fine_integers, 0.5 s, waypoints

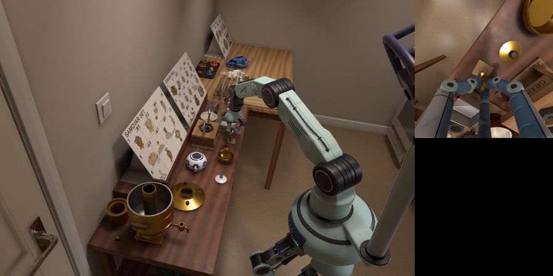R 157 -630 66, 0 -1 -100, 98 -22 0, 1, tips 0 -11 144, 6 5 142, -5 5 142. Base. Camera 580 656 1039, -17 -78 -61, -98 17 6
15723,-63028,6581,24444,19635,-48,101,0,-1134,14367,553,477,14199,-491,481,14201,0,0,0

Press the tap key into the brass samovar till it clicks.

17604,-57842,11037,24511,19510,-60,2158,0,1076,12903,-1936,-1126,11903,1964,-1124,11907,-31,-16,0
